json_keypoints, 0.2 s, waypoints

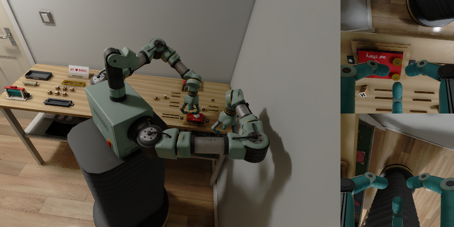R 470 -255 165, 0 0 -100, -84 -54 0, 36, tips 0 -26 133, 23 13 133, -22 13 133. L 491 24 83, 0 0 -100, -99 17 0, 30, tips 0 23 132, 20 -12 133, -20 -11 132. Base. Camera -231 -637 990, 47 55 -69, 79 -61 5
{"right": {"points": [470.3, -255.5, 285.5, 493.6, -240.0, 165.4, 446.4, -270.3, 165.5], "thumb": [0.0, -26.3, 132.9], "index": [22.6, 13.0, 133.1], "middle": [-22.2, 13.2, 133.1]}, "left": {"points": [491.6, 24.2, 202.9, 466.6, 28.1, 83.0, 515.6, 19.7, 82.9], "thumb": [0.0, 23.0, 132.5], "index": [19.9, -11.8, 133.0], "middle": [-19.6, -10.9, 132.4]}, "base": [0.0, 0.0, 0.000]}

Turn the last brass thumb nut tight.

{"right": {"points": [470.3, -255.5, 285.4, 493.5, -240.3, 165.4, 446.4, -270.4, 165.5], "thumb": [0.0, -26.4, 133.0], "index": [22.6, 13.0, 133.0], "middle": [-21.5, 12.8, 133.0]}, "left": {"points": [491.5, 23.9, 249.3, 465.9, 22.9, 129.4, 516.2, 24.2, 129.2], "thumb": [0.0, 23.1, 132.4], "index": [19.9, -11.9, 132.9], "middle": [-19.6, -11.1, 132.3]}}
